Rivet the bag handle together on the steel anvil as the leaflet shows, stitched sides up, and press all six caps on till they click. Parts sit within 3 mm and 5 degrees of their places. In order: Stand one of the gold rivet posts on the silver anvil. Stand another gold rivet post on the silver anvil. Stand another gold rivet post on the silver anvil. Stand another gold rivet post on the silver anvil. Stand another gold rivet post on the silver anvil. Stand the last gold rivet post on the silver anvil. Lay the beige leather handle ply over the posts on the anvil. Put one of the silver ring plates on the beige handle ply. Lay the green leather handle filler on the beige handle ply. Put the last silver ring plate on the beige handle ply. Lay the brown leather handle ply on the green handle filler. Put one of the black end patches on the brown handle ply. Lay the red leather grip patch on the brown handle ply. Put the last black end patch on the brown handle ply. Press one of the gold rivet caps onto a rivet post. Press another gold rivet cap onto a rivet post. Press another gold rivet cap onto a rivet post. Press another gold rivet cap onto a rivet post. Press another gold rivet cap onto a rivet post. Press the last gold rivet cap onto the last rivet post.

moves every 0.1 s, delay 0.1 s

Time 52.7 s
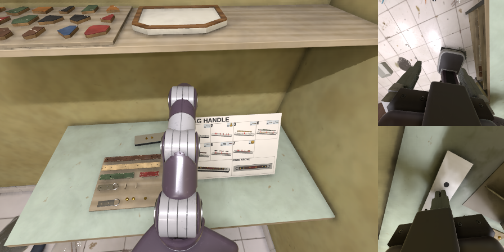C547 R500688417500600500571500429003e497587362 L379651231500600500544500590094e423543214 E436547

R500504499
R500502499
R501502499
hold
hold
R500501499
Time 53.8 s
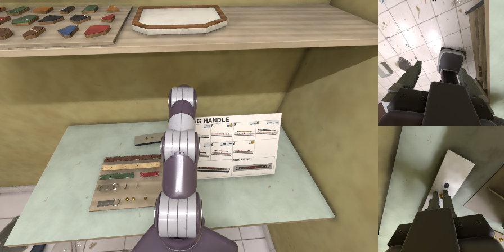C547 R499689417500600500571500429013e497588362 L379651231500600500544501590094e423543214 E436547

R482475501
R467472501
R454479498
R449490491500500500496
R450497480
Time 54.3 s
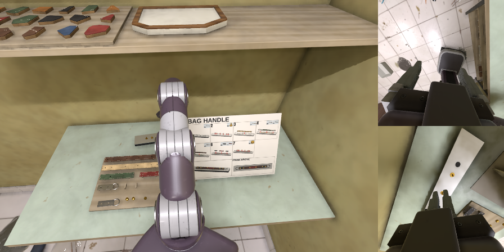C547 R484678417500600501571500429013e489582360 L379651231500600500544501590094e423543214 E436547

R455498470
R463498460
R471498453
R478499448499500500500
R484499446
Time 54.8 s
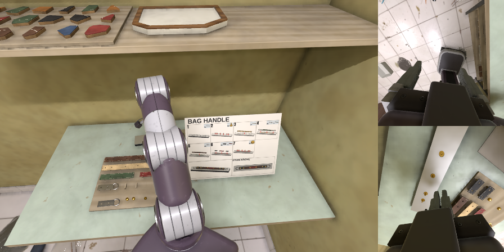C547 R463678399500600501571501430007e477572352 L379651231500600500544501590094e423543214 E436547

R489499445
R493499444
R496499443e493479479 Le500501500
R499499442
R501499443
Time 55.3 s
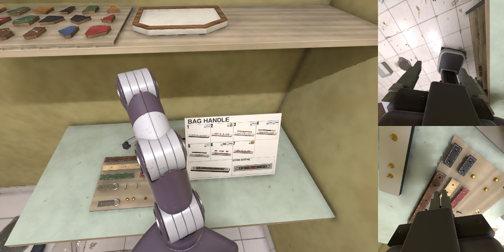C547 R457678370500600501571501430007e471561339 L379651231500600499544501590094e423544214 E436547

R503500443
R504504443
R505509446
R505513453
R505514461
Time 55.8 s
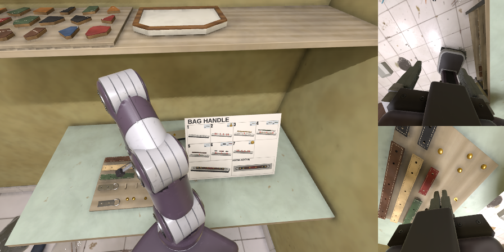C546 R458682339500600501571501430007e466556328 L379651231500600500544500590094e423544215 E436547

R505511472
R504507481
R502502491500500500500
hold
R500499500
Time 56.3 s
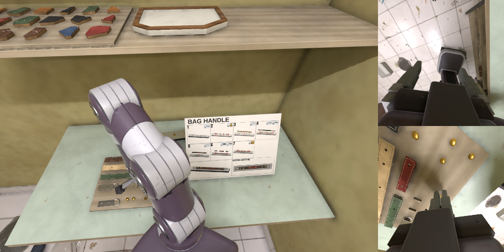C546 R459686330500600501571500430007e463559324 L379651231500600500544500590094e423544214 E436547

Re493500507
hold
hold
hold
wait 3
R502500499e497500505 Le500501500
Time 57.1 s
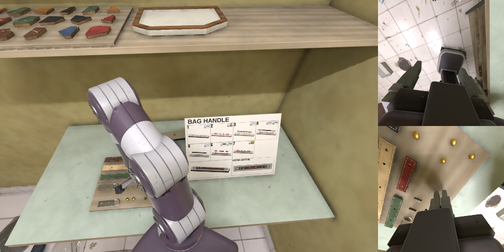C546 R459686330500600500571500430007e463559325 L379651231500600500544500590094e423544214 E436547

hold
hold
hold
hold
R495500494
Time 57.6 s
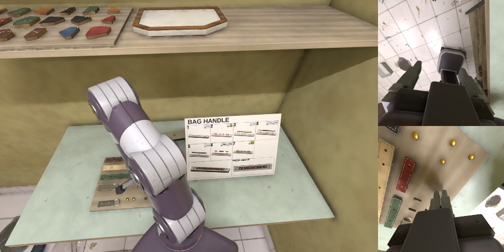C546 R460686330500600500571500430007e462559326 L379652231500600500544500590094e423544214 E436547

R491502490
R491505489
R493508492
R497510495
R500510498
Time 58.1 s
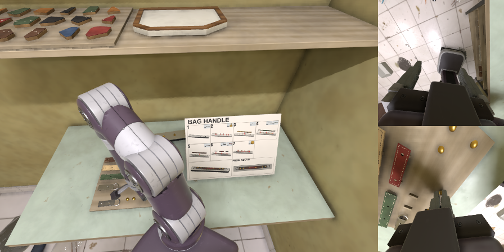C546 R455689326500600500571500430007e457561324 L379652231500600500544500590094e424544214 E436547

R501507500
R501504500
R501502500
hold
hold
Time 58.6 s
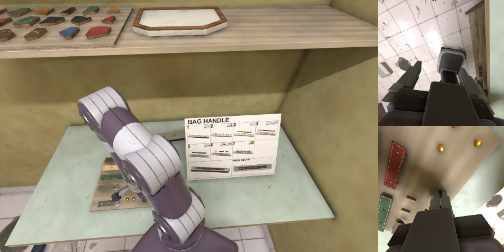C546 R455692326500600500571500430007e455565326 L379652231500600500544500590094e423544214 E436547

R500500499500500500493
hold
hold
R501500500
hold
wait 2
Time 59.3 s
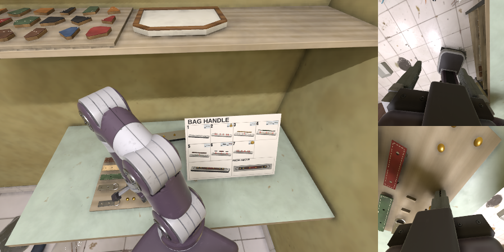C546 R455692326500600500571500430003e455565326 L379652231500600500544500590094e423544214 E436547

hold
R501491500
R500480502
R499471514
R497468529
R495477543
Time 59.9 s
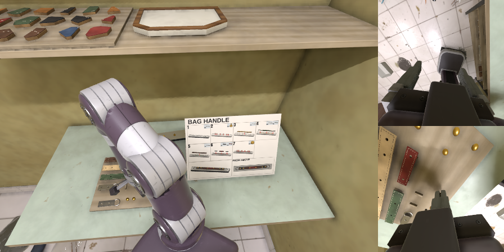C546 R455683331500600500571501430003e460558323 L379652231500600500544500590094e424544214 E436547

R495489553
R496496558
R497499558
R499499557
R501499557
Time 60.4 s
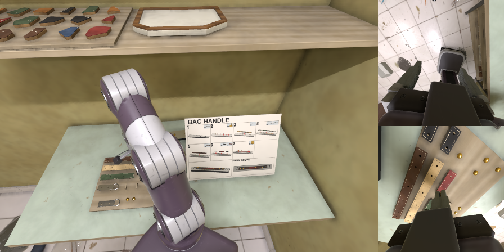C547 R453679358500600499571499430003e467557332 L379652231500600500544500590094e423544214 E436547

R504499557
R507499558
R510499557501500501500
R514499556
R520499554
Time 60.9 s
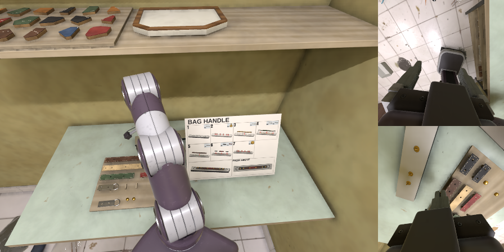C547 R456679389500600499571500430003e471567346 L379652231500600500544500590094e424544214 E436547

R525499551
R533500547
R540500542
R546499533
R551499524
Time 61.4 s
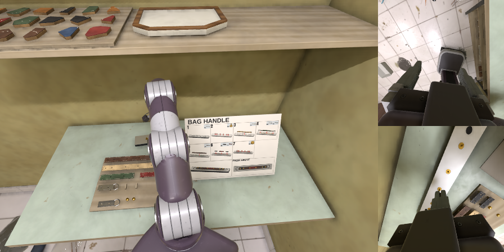C547 R473679413500600499571500430003e481579357 L379652231500600500544500590094e424544214 E436547

R555501515
R555505508
R550510502
R542513498
R529512496
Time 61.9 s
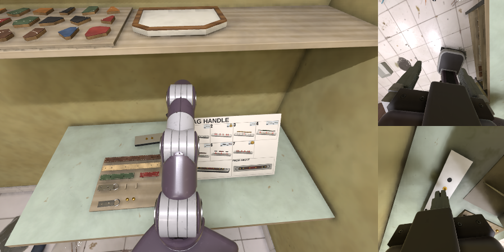C547 R500682419499600500571500429003e496585361 L379652231500600500544500590094e423544214 E436547

R519507497
R510503497
hold
hold
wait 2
R500503499
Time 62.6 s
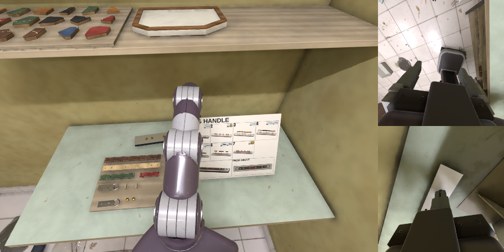C547 R507685418500600500571500430003e501587362 L379652231500600500544500590094e423544214 E436547

R500508499
R501509499
R501506499
R500504499
R500503499
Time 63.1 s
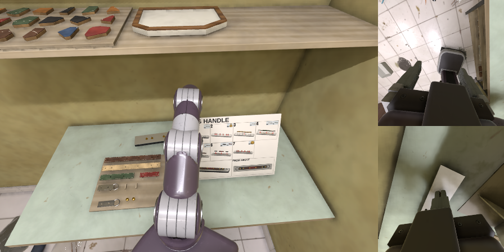C547 R507689418500600500571500429003e501590363 L379652231500600500544500590094e423544214 E436547

R500502499
R501502499
hold
hold
hold
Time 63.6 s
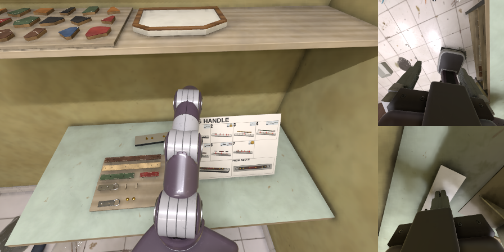C546 R507690418500600500571500429003e501591363 L379652231500600500544500590094e423544214 E436547

R501500499
R501500499500500500515
R501499499500500500510
hold
hold
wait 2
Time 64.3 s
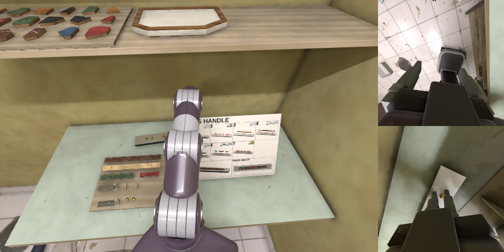C547 R507690418500600500571500429018e501590363 L379652231500600500544500590094e423544214 E436547

R500499498501500500505
R500499498501500500514
R500498499
R499492499500501500489
R495484499
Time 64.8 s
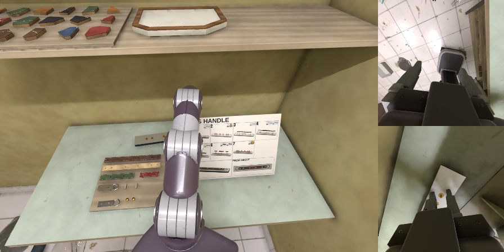C547 R507690418500600501571500429027e501590363 L379652231500600500544500590094e423544214 E436547

R482475500500504500500
R467472501499507500500
R455479500499509500500
R448489496500510500520
R447496491500510501500
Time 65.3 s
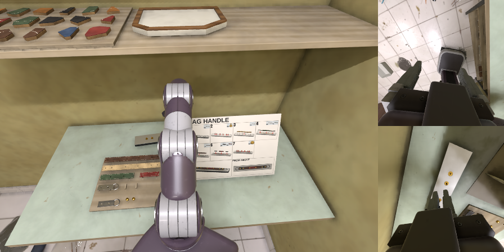C547 R491679418501600500563500422013e493583361 L379652231500600500544500590094e423544214 E436547

R448498486500511501500
R450499480500511500500
R451498474500511500500
R454499468499511501500
R458499465500511501500
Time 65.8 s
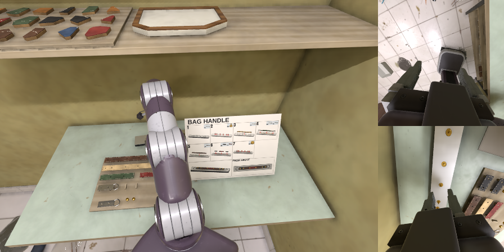C547 R464679409501600501546500411033e478579356 L379652231500600499544501590094e423544214 E436547

R462499461500511501500
R465499458499511501500
R468498455499511500500
R471499453500511500500
R474502451500511500500
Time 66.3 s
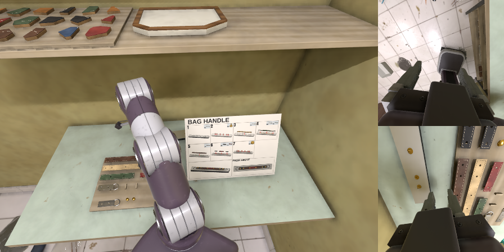C547 R444679388501600501526500404033e466571347 L379652231500600499544501590094e424544214 E436547

R478505452499510501500
R482510457499509501500
R487513464499507500500
R492511474499505500500
R495506484500503501500
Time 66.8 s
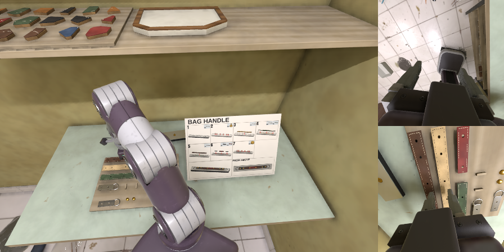C546 R434684367501600500510500401033e457568337 L379652231500600500544500590094e424544214 E436547

R498503491500502501500
hold
hold
hold
R502503501
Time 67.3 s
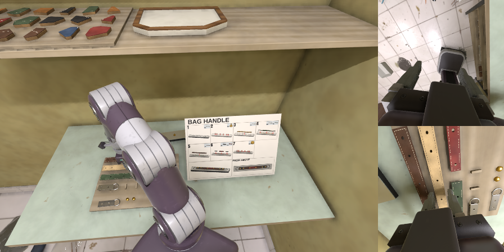C547 R433685364500600500508500400033e455568335 L379652231500600500544500590094e424544214 E436547

R503508502
R502510502500501500500
R501510501
R501508500
R501504499
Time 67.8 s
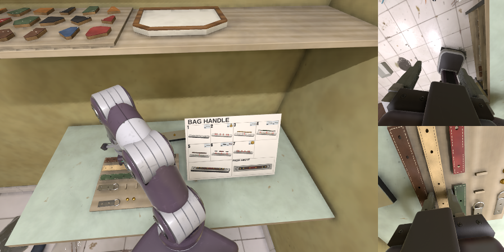C547 R433690365500600500507500400033e455571337 L379652231500600500544500590094e424544214 E436547

R501501499
hold
R501499499500500500497
hold
R500499499500500500497
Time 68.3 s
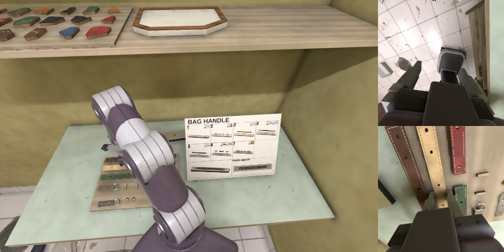C547 R433691365500600500507500400030e454572337 L379652231500600500544500590094e424544214 E436547

hold
R500499500500500500497
hold
R501499499
R501499499500500500497
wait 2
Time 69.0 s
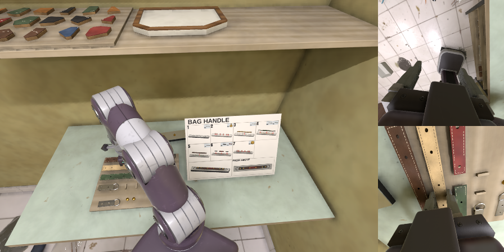C547 R433691365500600500507500400027e454572338 L379652231500600500544500590094e424544214 E436547

R501491500
R502482503
R505473515500499500500
R509471528500498500500
R514479540500498500500
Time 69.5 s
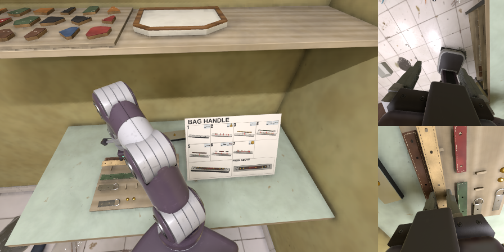C546 R435683369500600500508500400027e457568337 L379652231500600500544500590094e424544214 E436547

R519490547500498500500
R523497548500498500500
R526499546501497500500
R532500543501497500500
R537500539501498500500
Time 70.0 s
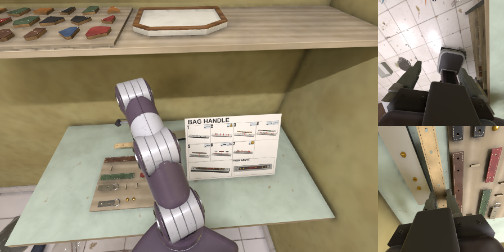C547 R446679393500600500512500401027e466572346 L379652231500600500544500590094e424544214 E436547

R542502532501498500500
R544504525501497500500
R542508515
R536511507501499499500
R526511502501499499500
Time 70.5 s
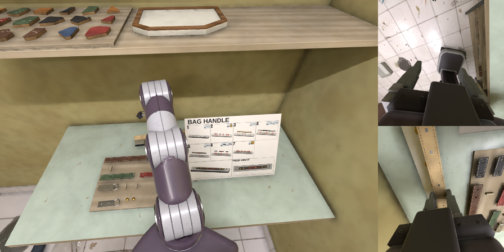C547 R468681406499600500516500401027e478578355 L379652231500600500544500590094e423544214 E436547

R517507500
R508502499
R503500498
hold
hold
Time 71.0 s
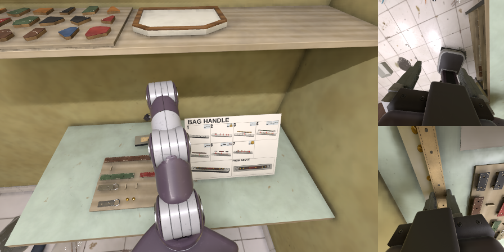C547 R474685407500600500517500401027e482579357 L379652231500600500544500590094e423544214 E436547

hold
hold
R500498499
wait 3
R502498506
R504498512500499500500
R505500513
R505501510
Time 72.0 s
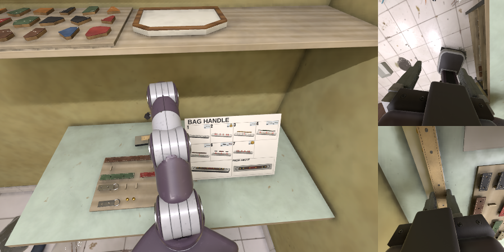C547 R475684410500600500517500402027e483581358 L379652231500600500544500590094e423544214 E436547

R503501506
hold
R500500499
hold
hold
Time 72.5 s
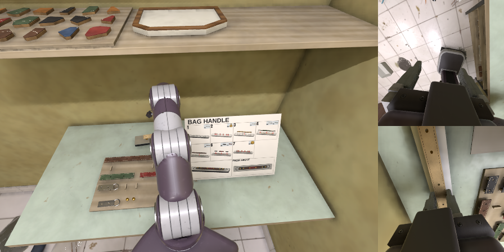C547 R476685413500600500518500402027e483584359 L379652231500600500544500590094e423544214 E436547

hold
R500500498
R500502498
R501504499501501501500
R501504499
R501504499500500500500
R500506498
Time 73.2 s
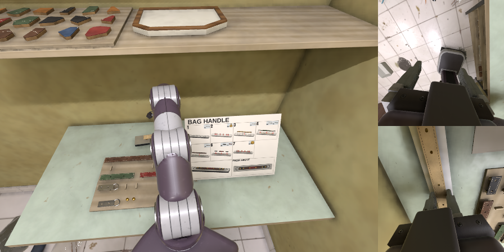C547 R476687413499600501517501401027e483585360 L379652231500600500544500590094e423544214 E436547

R500507499
R501499499
hold
hold
hold
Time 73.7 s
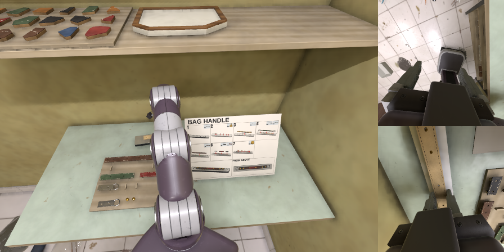C547 R476687413500600500517500401027e483585359 L379652231500600499544501590094e423544214 E436547

hold
R500498499
R500500499
R500502499
R500503498
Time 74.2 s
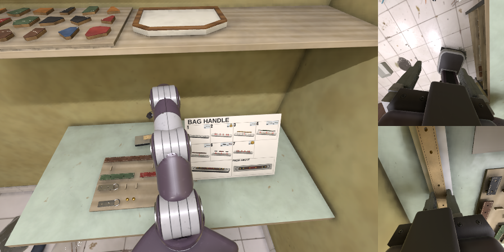C547 R476687413500600500517500401027e483585360 L379652231500600500544500590094e423544214 E436547

R500503499
R501503499
R501503499
hold
R500500499
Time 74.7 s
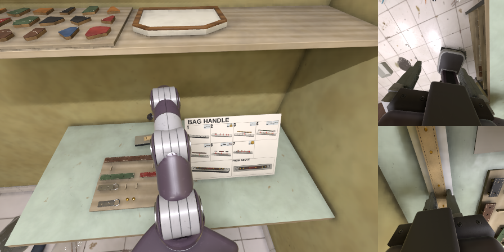C547 R476690413500600500517500401027e483587360 L379652231500600500544500590094e423544214 E436547

hold
hold
hold
R501499499500500500510
hold
hold
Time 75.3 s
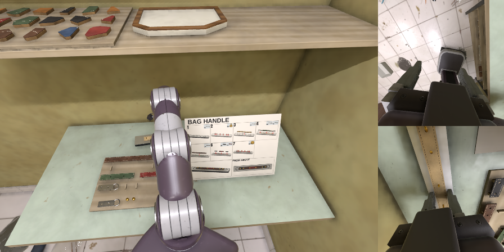C547 R476690413499600500517500401037e483587360 L379652231500600500544500590094e423544214 E436547

hold
R499494498
R498485497500498500500
R494477491500491500500
R486473481500480500500
R479477473500471500500
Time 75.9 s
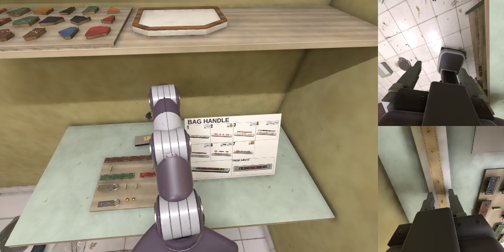C547 R474685411500600500523500403037e483583358 L379652231500600500544501590094e423544214 E436547

R475486470500467500500
R474494470500466500496
R474498469499466500500
R475499469499466500500
R475500469500466500500
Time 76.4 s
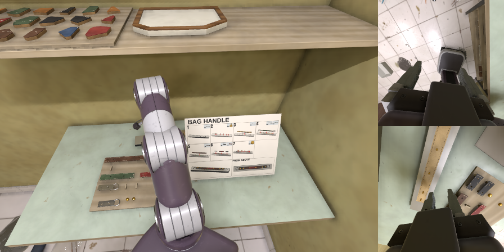C547 R462678397500600501572500431033e475571350 L379652231500600500544501590094e423544214 E436547

R474499469500466500500
R474499468499465500500
R474499469499465501500
R475499469499466501500
R474499469500466500500
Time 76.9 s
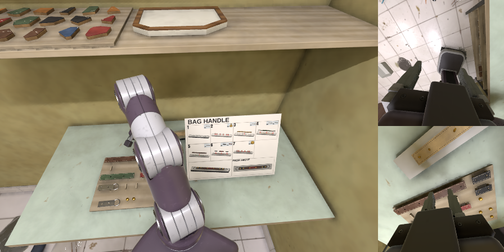C547 R448679382500600500599500487033e467567342 L379652231500600500544501590094e424544214 E436547

R474499469500466500500
R474499469499466500500
R475499470499466500500
R475499470500466501500
R475500470500466501500
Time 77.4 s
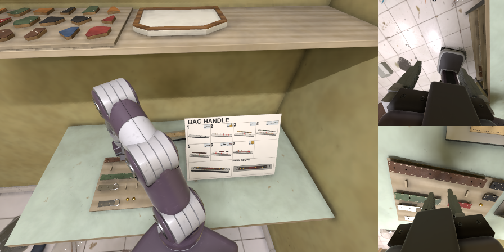C547 R434678366501600500587499549033e458565334 L379652231500600500544501590094e424544214 E436547

R475500469499466501500
R475499470499467500500
R475502470500467500500
R474507470500466501500
R476510472499468501500
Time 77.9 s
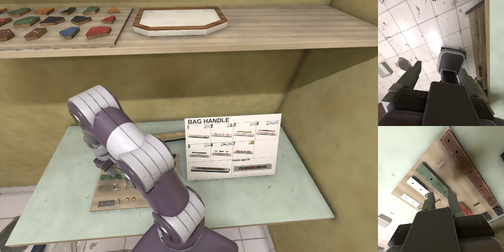C546 R420679351500600501542499591033e450564324 L379652231500600500544500590094e424544214 E436547

R479511475499472501500
R484510481500478501500
R489507487500485501500
R494504492499492500500
R498501496499497500500
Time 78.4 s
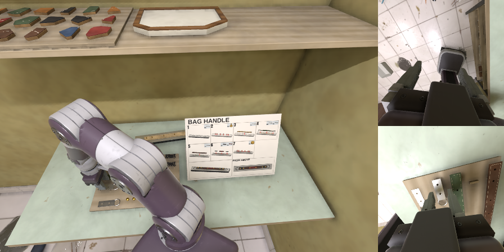C546 R409684340500600501497499600033e442569319 L379652231500600500544500590094e424544214 E436547

R500500499
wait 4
R501499500
hold
hold
R501504500
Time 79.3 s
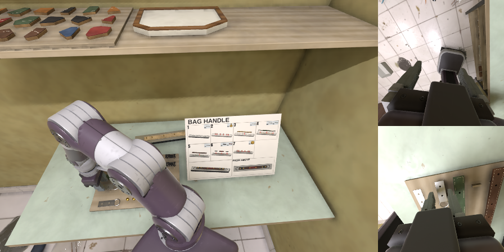C546 R409685339500600500494500600033e441569319 L379652231500600500544500590094e424544214 E436547

R501508499501499500500
R501510499
R501510499
R501508500
R501505500
